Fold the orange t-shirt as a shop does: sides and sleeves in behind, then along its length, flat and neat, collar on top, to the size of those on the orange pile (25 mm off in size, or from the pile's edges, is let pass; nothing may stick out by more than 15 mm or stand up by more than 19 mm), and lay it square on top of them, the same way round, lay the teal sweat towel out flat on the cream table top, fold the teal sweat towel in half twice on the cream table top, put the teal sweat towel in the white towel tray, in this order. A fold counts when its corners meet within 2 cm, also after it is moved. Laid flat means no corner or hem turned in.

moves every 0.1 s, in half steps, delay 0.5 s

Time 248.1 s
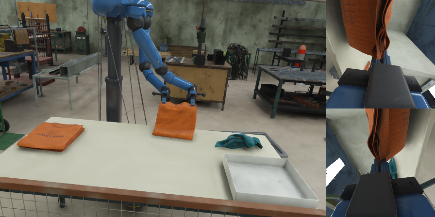C520 R564642653492534406503594534009e503584683 L512642658491514401499401486010e468599768

R536488502518502497500 L536490506516502498500
R536486502518502497500 L536488506516502498500
R537486504520502498500 L535488507518502497500
R537486504520502498500 L536486506518500497500
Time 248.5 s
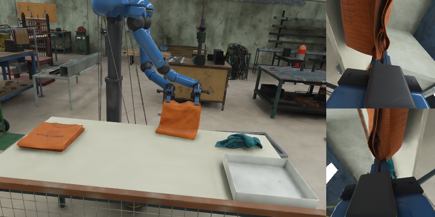C520 R570641654491544410504590543009e506582682 L519641658488523403498403477010e470598766

R537484504519502499500 L536484506518500497500
R537484504519502499500 L537482508519500496500
R537484504520504498500 L539482510519500496500
R537482504522504497500 L536482509520502498500
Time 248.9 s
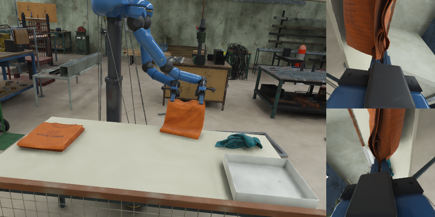C520 R579638654490558419506582557009e512578681 L528638660487536408496407464010e475598763

R536480502524504496497 L537480508522502497500
R537478501525504494500 L539480510521502495500
R537478501527504496500 L536478509521504495500
R536476499527506496500 L536476509521506495500
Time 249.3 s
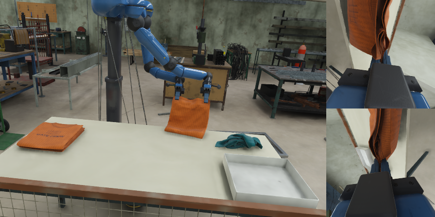C520 R586635655490568427508574567009e517574680 L535635662488548413494412453010e478597761

R536476499527506496500 L537476508524506496500
R533476499525506494500 L537476511524506496500
R532474497525508494500 L535474512523506494500
R531474495525510494500 L534474513523508494500
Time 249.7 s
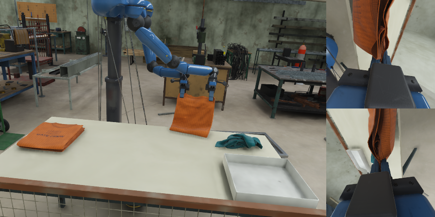C520 R595631655490580441512560579009e522569677 L543631664488561422491421440010e484595757

R530474494524512493500 L532474511524510493500
R526476492523512494500 L532476511524512493500
R526476492523512494500 L531476513523512491500
R524476488521514492500 L529476514523514491500
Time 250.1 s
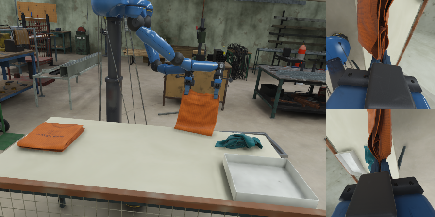C520 R603625655490591461519541589009e530561671 L553625666487575435484434426010e495590750

R521476488519516492500 L529478514523516491500
R515478487519516492500 L528478515523516491500
R514480485519518492500 L526480516524516488500
R511482488517518493500 L525482514524518488500
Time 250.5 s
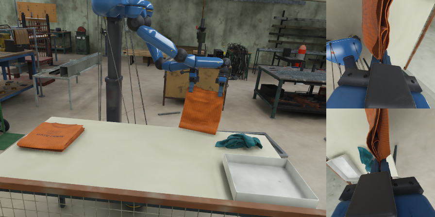C520 R610620653492597478529523593009e535554665 L560620669487586451475449418010e504584743

R511482488516518491500 L525482514522518487500
R508486487516518491500 L524484517522518487500
R505486487513518491500 L521486517521518488500
R502486489513518491500 L521486517520518486500
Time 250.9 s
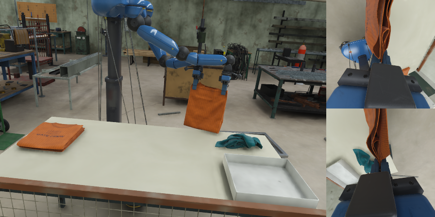C520 R613616651496600491540510591009e536552661 L566616672488593466463464414010e509579739

R500488490513520491500 L520488518520518483500
R494488492513520491500 L515488518520520483500
R489488491510520490500 L511488519518520485500
R485490493510520490500 L512488521517520483500
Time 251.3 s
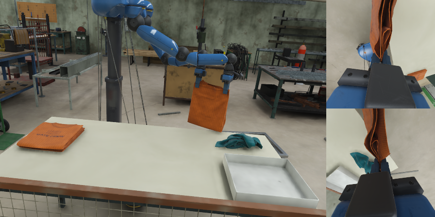C520 R616612647502600504554495584009e535553655 L572612676494599485447485417010e514572732

R486490498510520490500 L512488524516520481500
R486488500510522490500 L510490525515522482500
R484488502510522490500 L511490526515522482500
R479490505509522489500 L509488530515522482500
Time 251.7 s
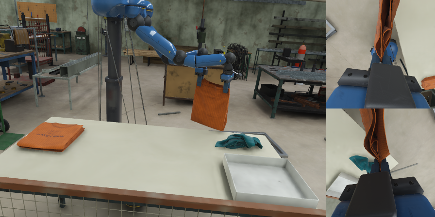C520 R615610645511599512565484574009e530560652 L576610680505600500435503424010e513571730

R471490508509522489500 L503488535515522482500
R462488515508522490500 L495488538512522482500
R457486518506522488500 L492486540512522482500
R456486521506524488500 L494486541510522483500
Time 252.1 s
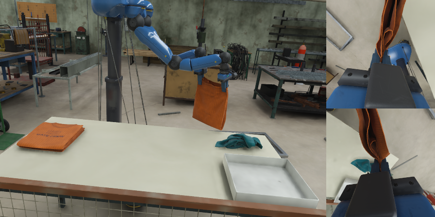C520 R612607645521596517574473561009e523568651 L578607685519598509425521437010e510574730

R461484518506524491500 L499484537508524487500
R465484517506524491500 L503484532506524488500
R469484515505524489500 L508484529508522487500
R470484513503524490500 L511484526508522490500
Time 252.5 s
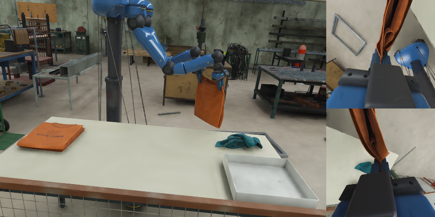C520 R605605647531593518580464548009e515576652 L578605692532594513420534451010e506579734

R472484512503524493500 L513482525505522494500
R475484513502522496500 L516482523504522495500
R479482512500522497500 L518482519502522496500
R484482512500522497500 L520484518502520499500
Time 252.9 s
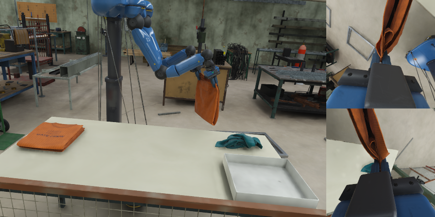C520 R597602651541590516584456531009e504585655 L578602700544589512417545468010e500585740

R485484510500520497500 L519484516501518502500
R485484510500518500500 L519482513501518502500
R487482509500518500500 L521482512502518499500
R490482510502518499500 L521482509502518499500
